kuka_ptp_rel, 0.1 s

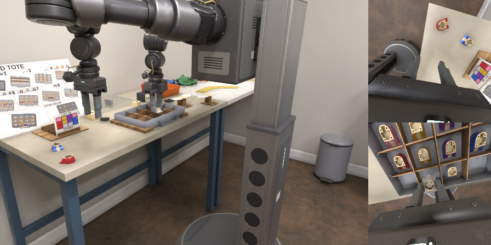R joints 95 -14 -112 98 -66 2 22, 386 70 79, 0 0 -100, -1 -100 0, 31. L joints 113 73 -119 133 -80 0 58, 349 434 152, 0 0 -100, 100 -1 0, 46. Torso joints 750. Base. Camera -394 970 425, 54 -77 -33, -82 -57 1

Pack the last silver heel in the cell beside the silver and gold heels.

R: PTP_REL {A1 -1.60, A2 -0.34, A3 -1.20, A4 -1.27, A5 0.65, A6 -1.10, A7 -0.87}
R: GRIP(25.2)
